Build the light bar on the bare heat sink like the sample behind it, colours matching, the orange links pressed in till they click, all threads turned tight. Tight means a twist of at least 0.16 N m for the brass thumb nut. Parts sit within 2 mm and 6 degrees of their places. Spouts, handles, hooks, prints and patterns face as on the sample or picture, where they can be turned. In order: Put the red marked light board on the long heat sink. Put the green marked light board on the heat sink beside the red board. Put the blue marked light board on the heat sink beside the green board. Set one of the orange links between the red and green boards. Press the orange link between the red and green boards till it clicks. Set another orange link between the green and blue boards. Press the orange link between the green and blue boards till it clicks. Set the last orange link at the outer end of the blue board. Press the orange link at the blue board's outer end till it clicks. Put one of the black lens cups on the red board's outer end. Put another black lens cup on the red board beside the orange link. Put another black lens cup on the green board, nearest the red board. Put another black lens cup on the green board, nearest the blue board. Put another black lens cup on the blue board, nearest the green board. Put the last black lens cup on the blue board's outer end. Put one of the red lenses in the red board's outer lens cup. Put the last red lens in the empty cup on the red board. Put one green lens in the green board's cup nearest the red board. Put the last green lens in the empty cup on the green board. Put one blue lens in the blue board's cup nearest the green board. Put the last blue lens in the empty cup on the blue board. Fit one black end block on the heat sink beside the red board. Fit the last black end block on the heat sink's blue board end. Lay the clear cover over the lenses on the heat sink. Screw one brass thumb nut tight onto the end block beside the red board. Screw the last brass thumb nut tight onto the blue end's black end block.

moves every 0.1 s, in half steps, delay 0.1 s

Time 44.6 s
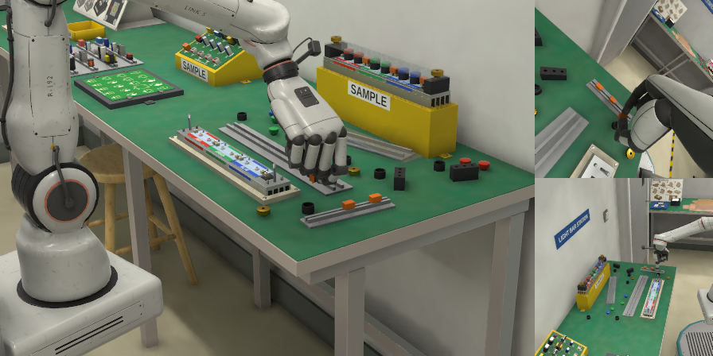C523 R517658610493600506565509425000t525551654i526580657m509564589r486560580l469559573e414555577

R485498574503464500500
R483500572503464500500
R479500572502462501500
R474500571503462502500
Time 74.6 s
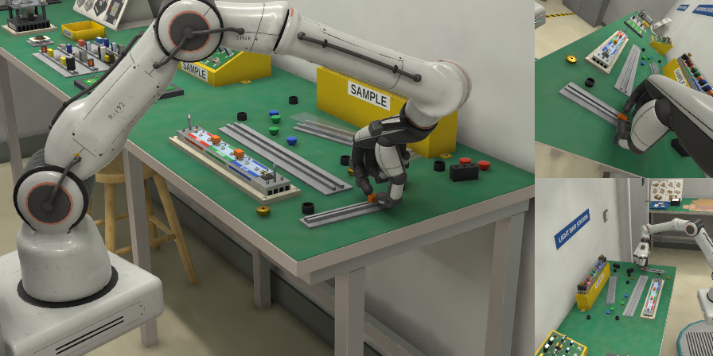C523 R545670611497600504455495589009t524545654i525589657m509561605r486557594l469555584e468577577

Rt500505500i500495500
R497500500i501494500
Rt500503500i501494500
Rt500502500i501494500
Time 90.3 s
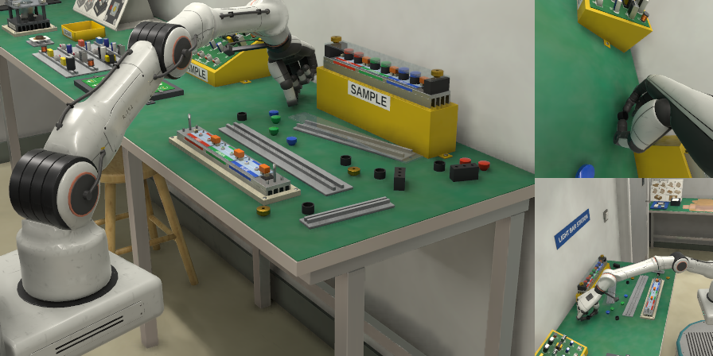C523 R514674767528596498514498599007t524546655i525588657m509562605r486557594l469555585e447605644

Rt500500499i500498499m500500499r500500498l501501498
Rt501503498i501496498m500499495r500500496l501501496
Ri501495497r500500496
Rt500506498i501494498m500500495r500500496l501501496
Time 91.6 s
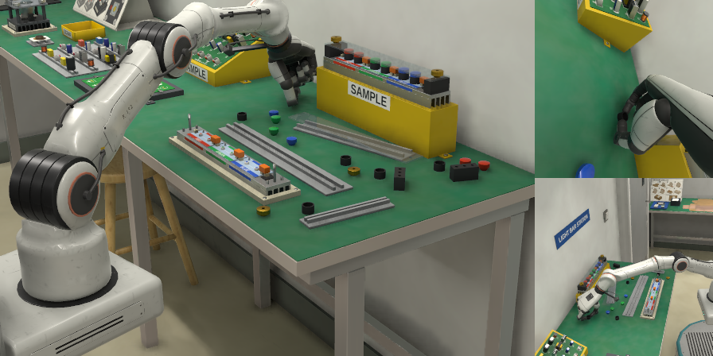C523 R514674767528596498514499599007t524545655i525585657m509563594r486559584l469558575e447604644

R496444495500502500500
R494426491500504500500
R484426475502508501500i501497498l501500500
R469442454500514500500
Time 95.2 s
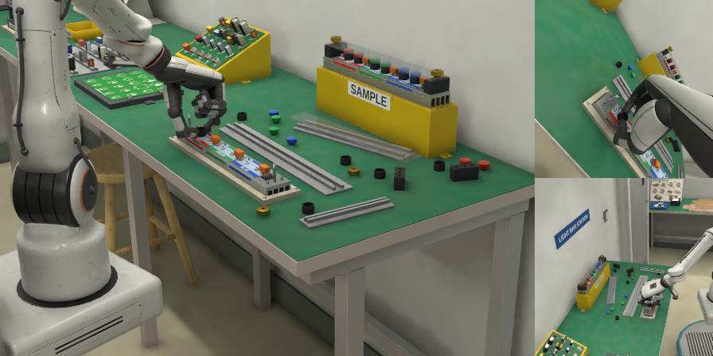C523 R462665690523596482569497572007t525545654i525585657m509562595r486559584l469558576e411555584

Rt500502500i500498500
R501500498t499500500i500499500
Rt500499500i500501500
Rt500498499i500502499
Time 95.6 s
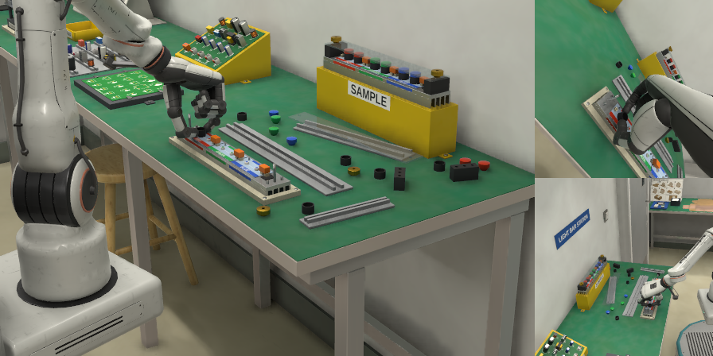C523 R461666690523596482569497572008t525545655i525585657m509562595r486559584l469558576e411555584

Rt501497500i500503500
Rt500497500i499503500
Rt500498500i499504500m500500503r500499502l500499502
Rt500501500m500499506r500499503l500500504
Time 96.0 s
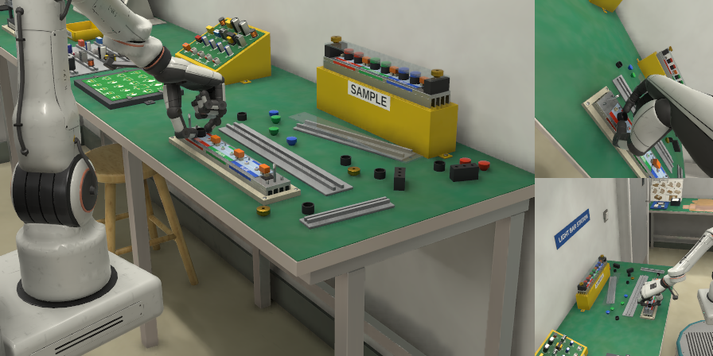C523 R462666690523596482569497572012t525542654i525588657m509563595r486559584l469558576e411555584

Rm500499507l500500504
Rm499500506r500500503l500500504
Rt499500500r500500503
R501500498i500499500m500500503r500500503l500500502
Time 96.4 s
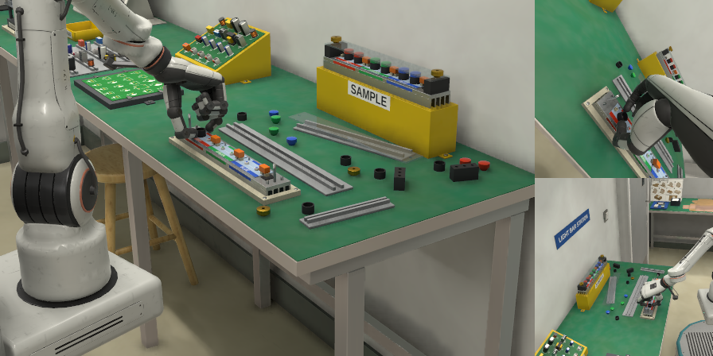C523 R462666690523596482569497572012t525543654i524591657m509561602r486558588l469557580e411555584

Rm500500502r500500503l501499502
Rr500500503
hold
Rr500499502l501499501
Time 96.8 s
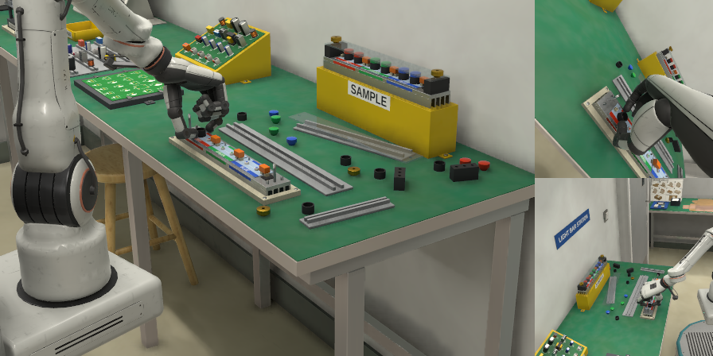C523 R462666690523596482569497572012t524543654i524591657m509561605r486558592l470556583e411555584

R501490498
R501476498i500499499
R511466508503500502500t500497500i500503499
R531462526506500505500
R552472547507500508500
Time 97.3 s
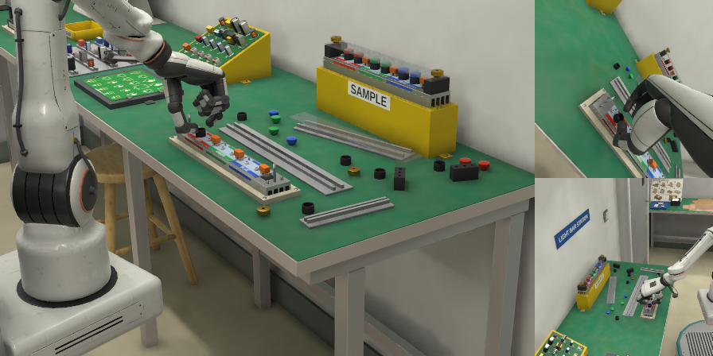C523 R462662691522596483569497572013t524542654i525591656m509562605r486557594l470555584e411555583

R567494563509500512500
R568510576512500511500
R558516586513500510500
R537516593513498510500
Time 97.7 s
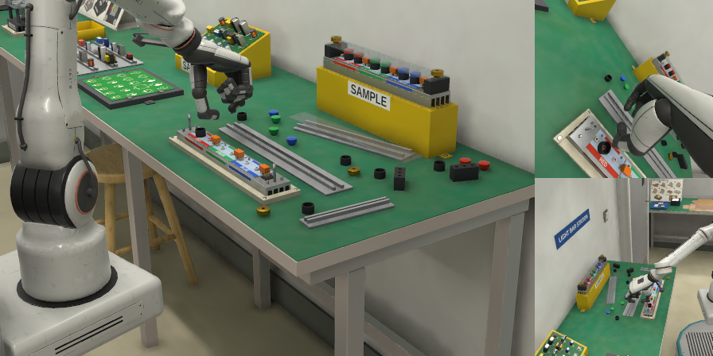C523 R475660705514598489569498572017t524540654i524594656m509562605r486557594l470555584e416557594

R521516598514498511500
R511516598514500511500
R507518588511500508500
R507518570511500506500
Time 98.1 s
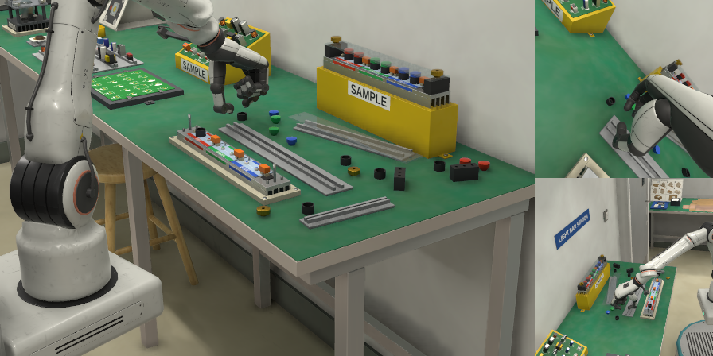C523 R480664726505600496569499572017t524540654i524594656m509562605r486557594l470555584e423563610

R509516547509500504500
R508510523
R504504508504500501500
hold
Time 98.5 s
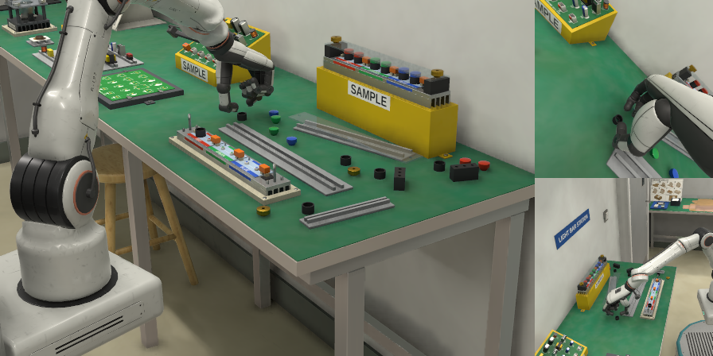C523 R482668738501600500569499572017t524540654i524594656m509562605r486557594l470555584e427569619

hold
hold
hold
R500504497
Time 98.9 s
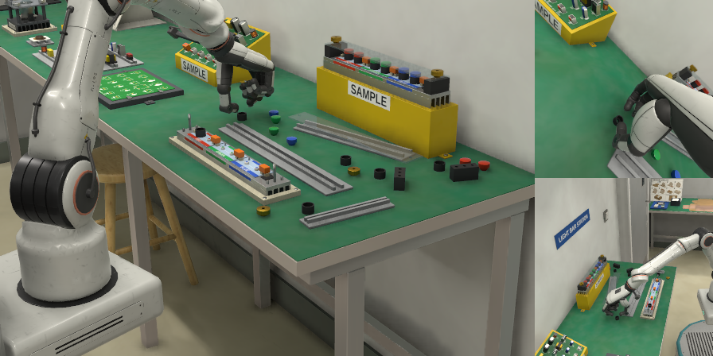C523 R482668738501600501569498572017t524540654i524594656m509562605r486557594l470555584e427569619

R498512496
R498520496
R498522499
R500516497
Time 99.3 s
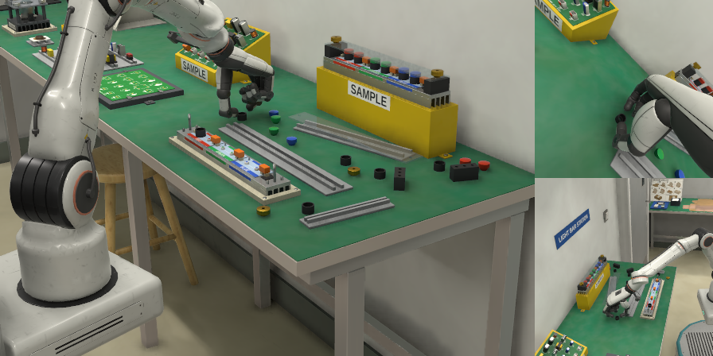C523 R482672738501600501569498572017t524540654i524594656m509562605r486557594l470555584e427569620

R500510497t500505500i500498500
R500504497t500507500i500496500
R500504497
Rt500502500i500496500
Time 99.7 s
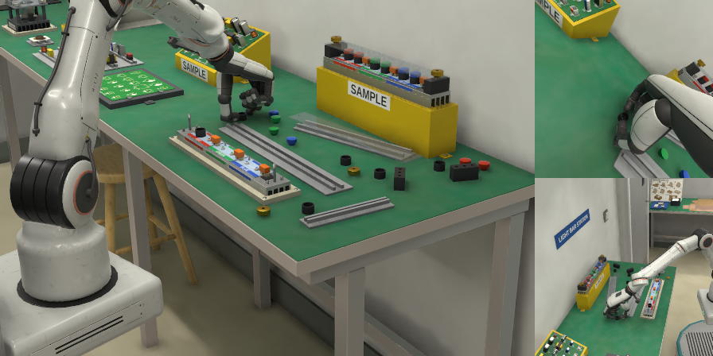C523 R481674738501600501569498572011t524545654i525592656m509562605r486557594l470555584e427570621

R501500498i500495500
Rt500501500
Rt500502500i500495500
Rt500498500i500499500
Rt500500499i500498499m500500499r500500499l500500499
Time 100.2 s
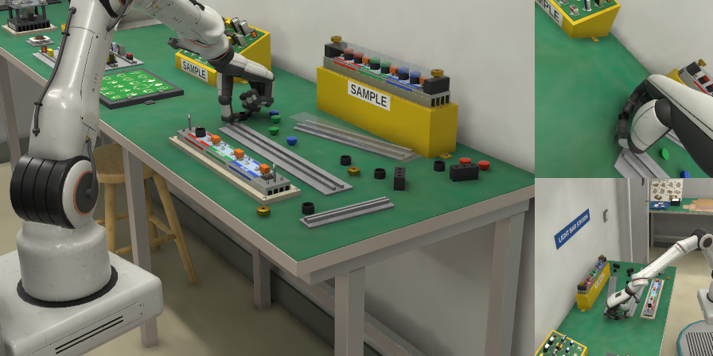C523 R482674738501600501569498572007t524546655i525587657m509562605r486557594l470555584e427570621

R500496497t501503498i501496498m500500496r500500496l500500497
R500486497t501505498i501495498m500500495l501500496
R498470496m500500495r500500496l501501496
R495452484t500506498i500495498m500500495r500500496l501501496
R492442467t500505499m500500496r499500496
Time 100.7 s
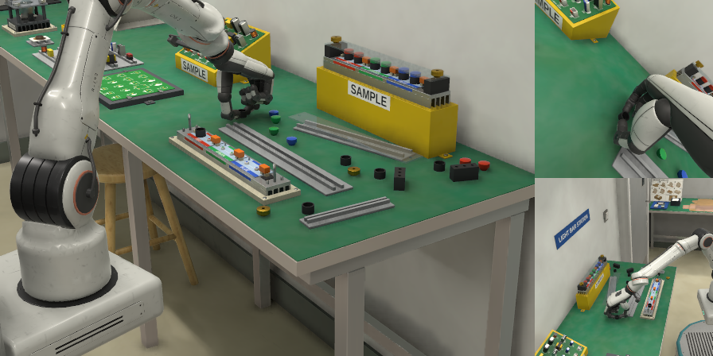C523 R481672738501600501569498572006t525546654i525586656m509562600r486557590l470556580e427569620

R485448441i501495498m500500496r499501496l500501497
R477462418t501505499m500500496r500501496l500501497
R474474405m500500496r500501496l500501497
R474484405m500500496r500501496l500501497
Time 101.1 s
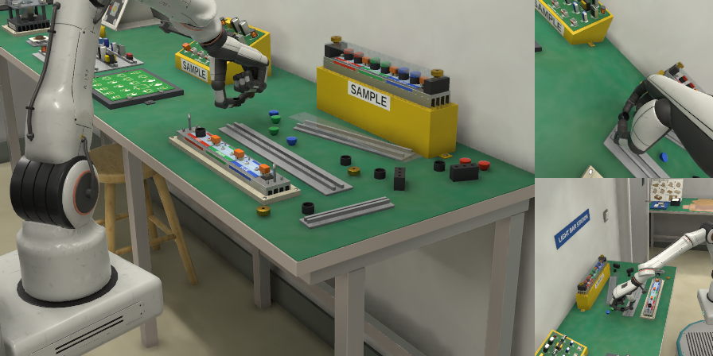C523 R478661726502600502569497572006t524547654i525586656m509562595r486557585l470557576e422562607

R473490402
R473490400t500505498m500501497r499502498l500501498
R471492398
R472498401m500502498r499502499l500501499
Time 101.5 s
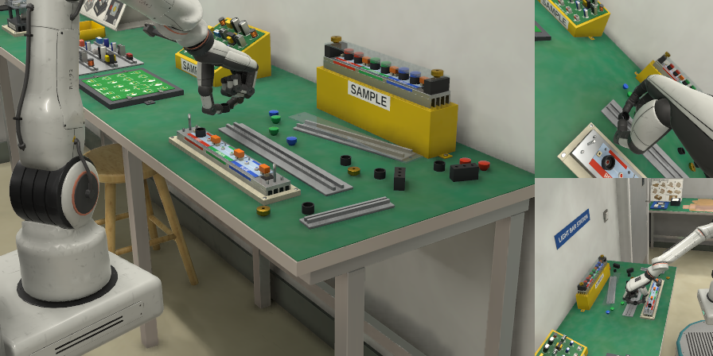C523 R472659706502600503569497572006t525547654i525586656m509562590r486558581l469559573e415556588

R475508414
R480518427m500501500r500502499
R486522449
R492522471
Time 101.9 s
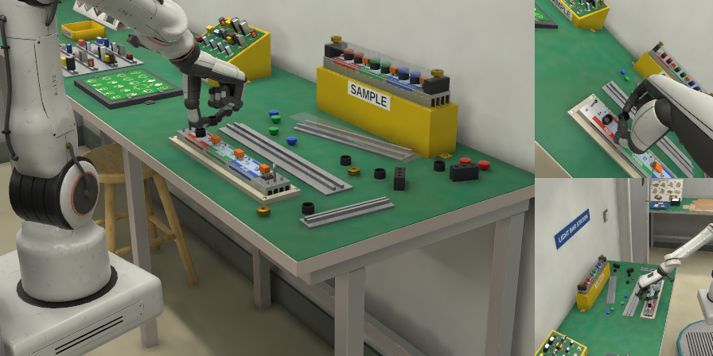C523 R467660687502600503569497572007t524547654i525586656m509564589r485560580l469560572e408554572

R497514488
hold
hold
R500506497
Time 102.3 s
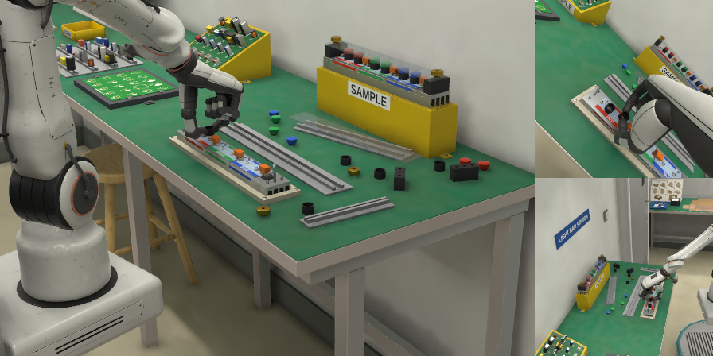C523 R466663683502600502569498572007t524547654i525586656m509564589r486561579l469560572e407554570

R498512496499500502500
R498514496
R501512498
R501508498
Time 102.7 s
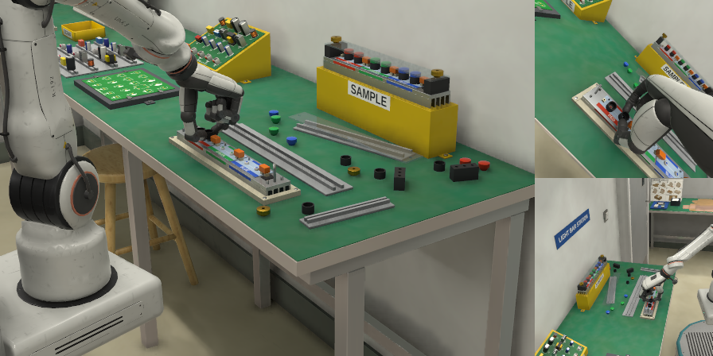C523 R465665683501600501569499572007t524547654i525586656m509564589r486561579l469560572e408554571

hold
hold
Rt501504499i501496499
Rt500501500i500499500
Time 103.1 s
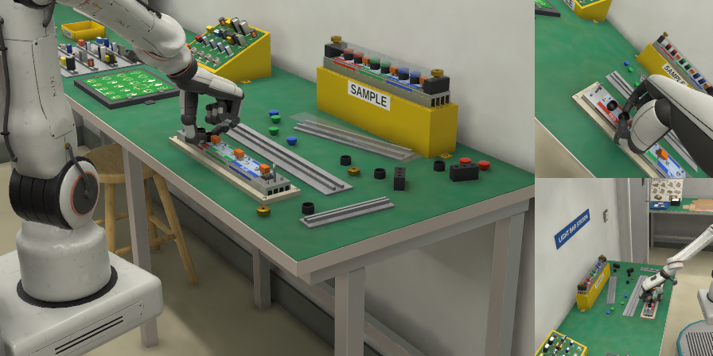C523 R465666683501600501569499572007t524547654i525586656m509564589r486561579l469560572e408554571

R500500500t500499500i500501500
Rt500499500
R500500497t500498499i500502499
Rt500497500i500502500
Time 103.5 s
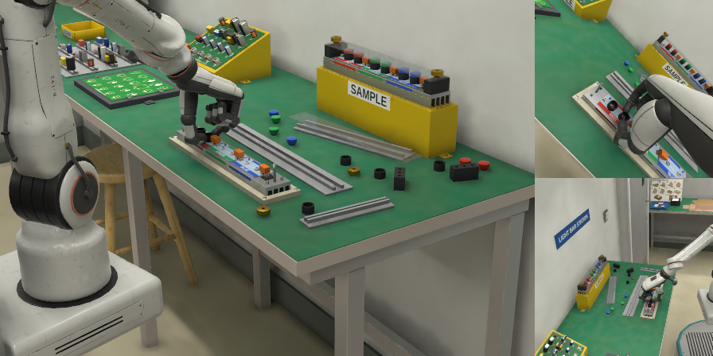C523 R465667683501600501569499572009t524545655i525587656m509564589r486561579l469560572e408554571

Ri500502500
Rt500499500m500499503r500499502l500499502
R500496500i499501500m500499508r500498506l501497504
R501486498i499501500m500499508r500498505l501497508
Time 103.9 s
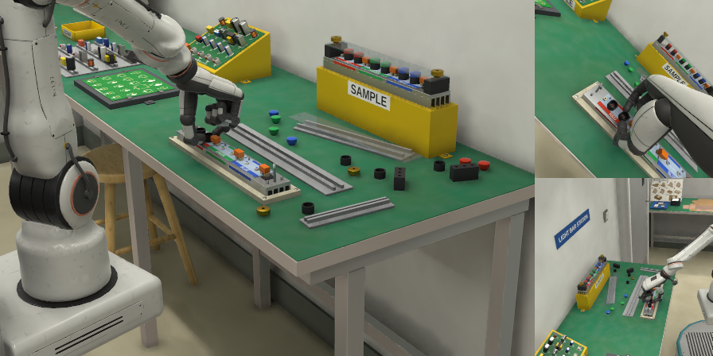C523 R465667683501600501569499572012t524543654i525589656m509563591r486560581l468559573e408554571

R505472496t500498500i499503500m500500509r500498509l501499505
R527464490500498500500t500497500i500504500m500500508l500499503
R552462484500496500500m500498506r500499507l501500502
R577476478500496500500m500499504r500500503l500500502
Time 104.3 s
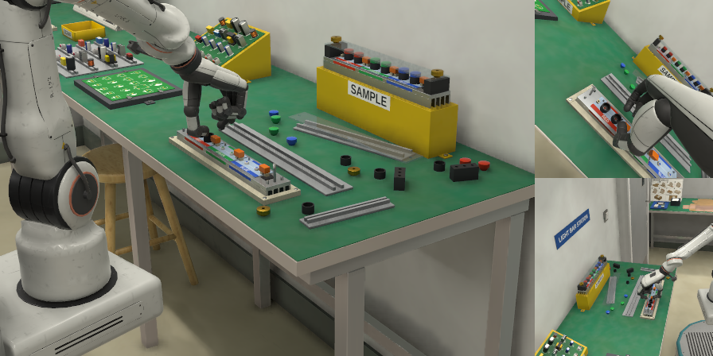C523 R469661681501600501568499573015t524541654i524593656m509562602r486558590l469556580e407554569

R594490475500494500500m500500502r500500503l501500502
R600500473500494500500l500500502
R603502473500494497500l501500502
R600506473500494497500l501500502
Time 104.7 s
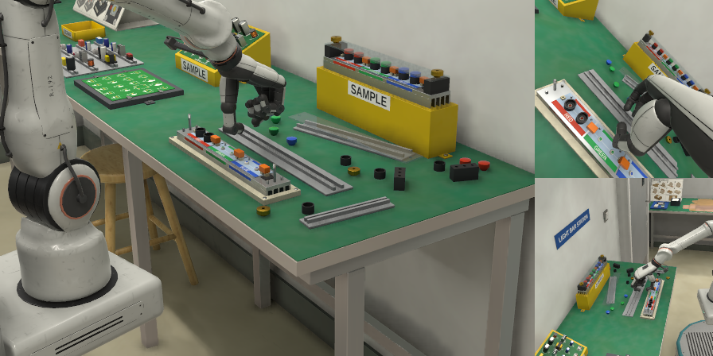C523 R489659676500600501565499576017t524540654i525594656m509562605r486557594l469556582e409554574

R602506471500494497500
R600506470500494497500l500499501
R602506471500492497500
R600510473500492497500
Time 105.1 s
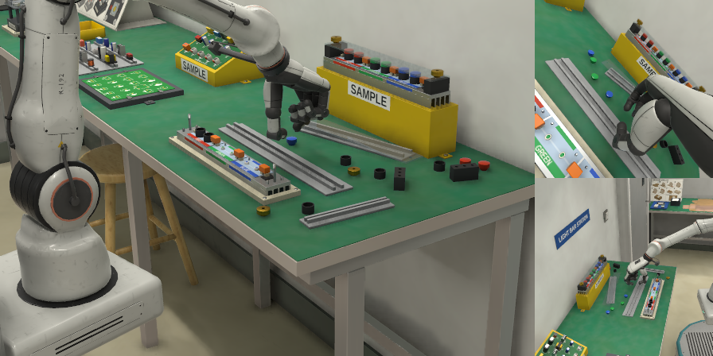C523 R511660671500600501561500579017t524540654i525594656m509562605r486557594l470556584e418555581

R595512474501494498500
R586518475501496498500
R574524478501496496500
R551526486501496496500
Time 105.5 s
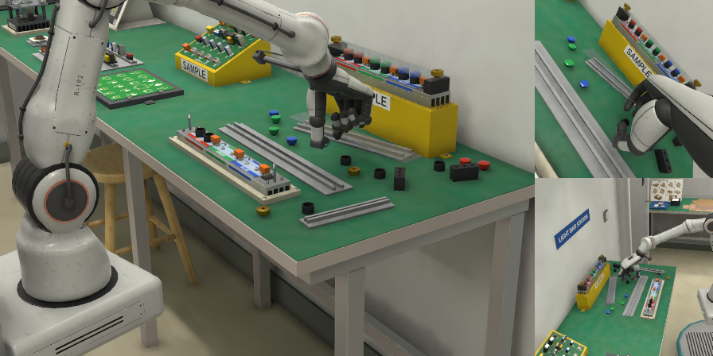C523 R531664666500600501557499582017t524540654i525594656m509562605r486557594l469555584e432559587

R526522492
R510512497
R501502498
hold
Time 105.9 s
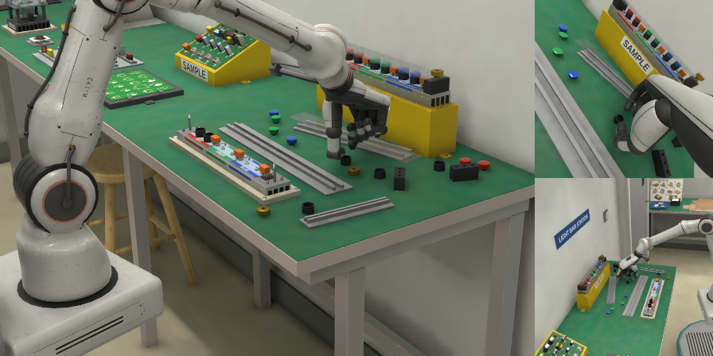C523 R537668664501600501556498583017t524540654i525594656m509562605r486557594l469555584e439561589

R498498499500500500500
hold
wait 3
R497498500
R496498499
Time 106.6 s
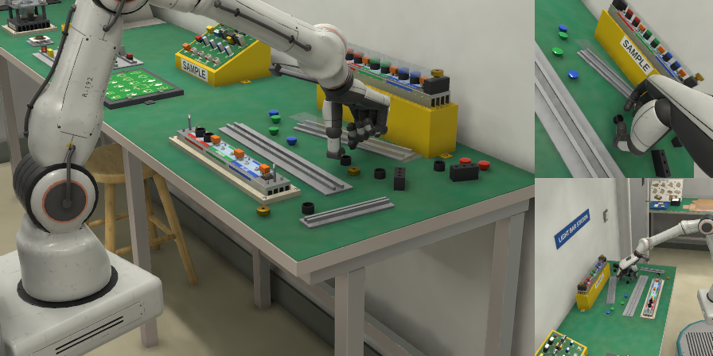C523 R537668664501600501556498583017t524540654i525594656m509562605r486557594l469555584e439561589

hold
hold
hold
R500504500
R502510501
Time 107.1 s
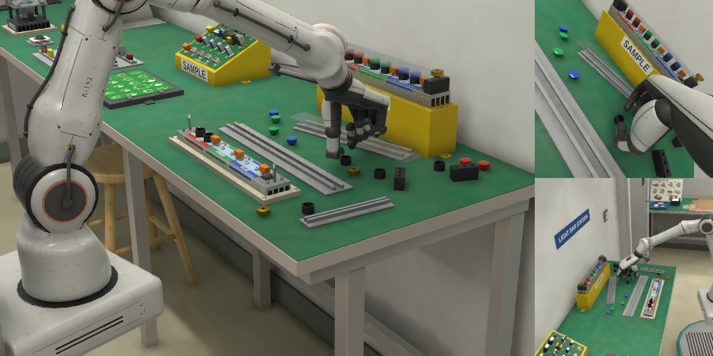C523 R537668664501600501556498583017t524540654i525594656m509562605r486557594l469555584e439561589

R500518500
R498522499
R498520499
R498512499t500502500i500497500
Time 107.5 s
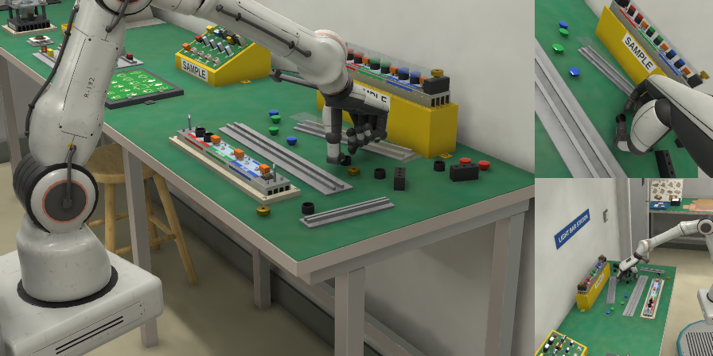C523 R537672664501600501556499583017t524540654i525594656m509562605r486557594l469555584e440562590

R498504499t500505500i500495500
R498500499
R498500499i500495500
Ri500495500
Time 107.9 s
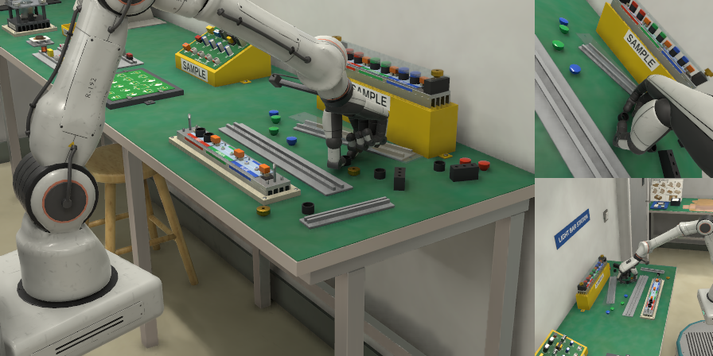C523 R537674665501600501556499583011t524544654i525590656m509562605r486557594l469555584e441562591

Rt500501500i501495500
Rt500498501i500499500
Rt500500499i500498499m500500499r500500499
Rt501503499i501497498m500500496r500500496l501501497
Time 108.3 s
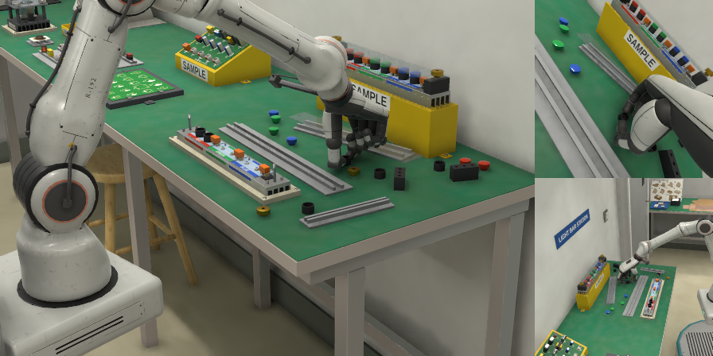C523 R537674665501600501556498583008t524544654i525586657m509562605r486557594l469555584e441562591

Rt501505498i501495498m500500495l501501496
R498486499m500500495r500500496
R496470499t500506498i500495498m500500495r500500496l501501496
R474456501501502498500m500500496r500500496
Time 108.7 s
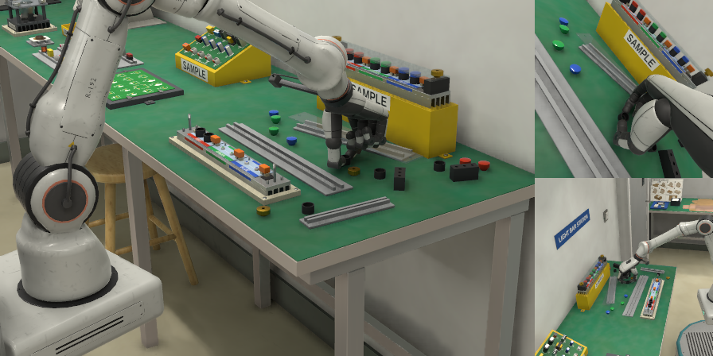C523 R537673665500600501556499583007t525545654i526585656m509562600r486557590l470556581e441562590

R445454503500504500500i501495498m500500496r500501496l501501497
R420460507500506500500m500500496r500501496l500501497
R404470508500508500500m500500496r500501496l500501497
R396478509499508502500m500500496r499501496l500501497
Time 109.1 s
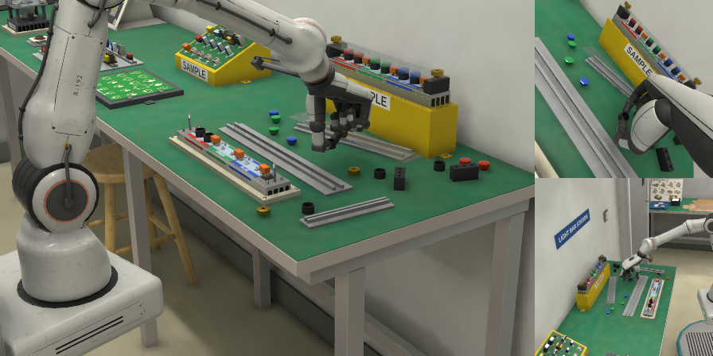C523 R527664665501600502558498581007t524546654i525585656m509562595r486558585l470558577e430558586

R394482508499506502500
R393484509499506502500m500501497r499501497l500501498
R393486509499508502500
R396488509499508502500
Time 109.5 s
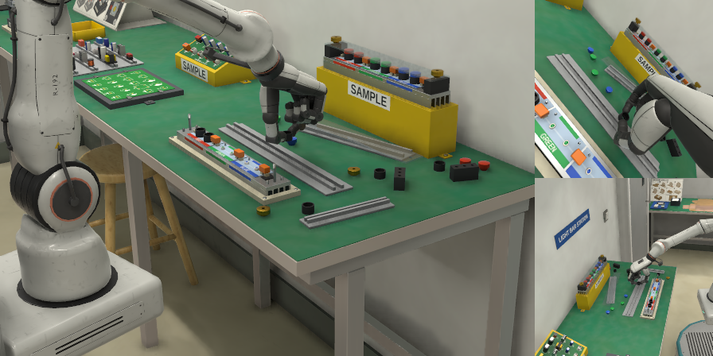C523 R504660667502600502563497578007t524546654i526585656m509562590r486559581l469559573e413554577

R396492509500506503500t502506498m500501499r500502499
R404502511500506503500
R417512507498506503500
R442520507
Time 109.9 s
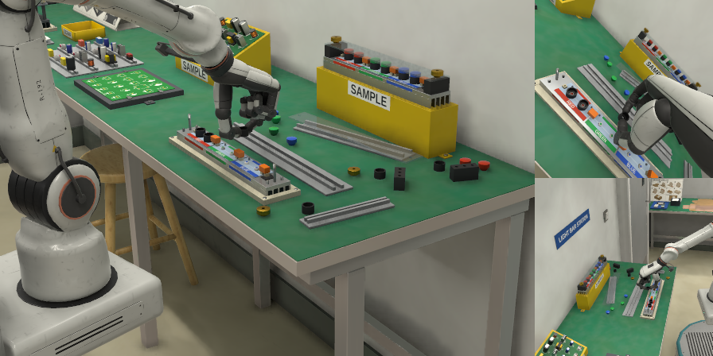C523 R482659669503600502568497573007t525546654i526585656m509564589r486560580l469559573e403555566

R466522505
R486516502500500503500
hold
hold
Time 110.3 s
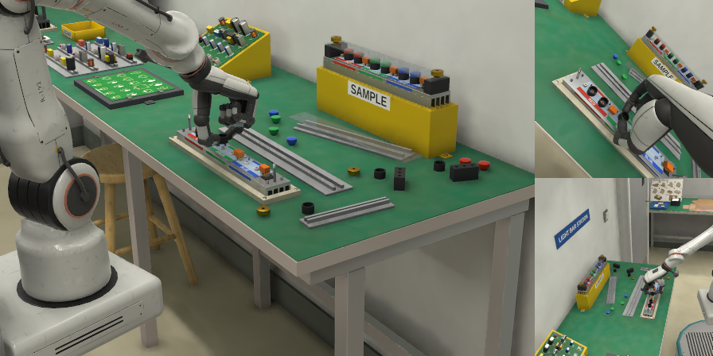C523 R473663670502600501569498572007t525546654i526585656m509564589r486561580l469559573e402555564

hold
hold
hold
R501500498
